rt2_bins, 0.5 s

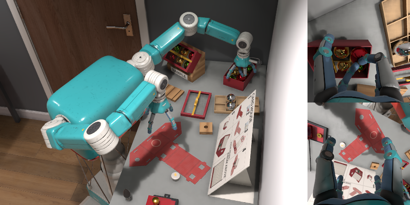R 352 38 266, 0 0 -100, 0 100 0, 126, tips 0 -73 123, 72 0 123, 0 72 123, -72 0 123. L 393 660 85, 1 0 -100, 77 -64 0, 3, tips 0 8 111, 75 0 122, 0 -8 111, -76 0 122. Base. Camera 1026 -685 1341, -50 51 -70, 78 62 -9

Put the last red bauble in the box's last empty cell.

0 128 128 128 128 128 128 0 128 128 128 128 128 128 128 128 128 128 128 128 128 128 110 128 128 128 255 128 128 128 128 128 128 128 128 128 128 128 128 128 128 128
